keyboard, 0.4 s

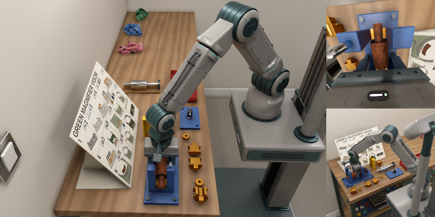R -16 760 592, 0 100 0, -100 0 3, 63. Base. Camera 1684, -1 65 76, 100 2 0

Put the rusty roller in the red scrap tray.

> f1 x29
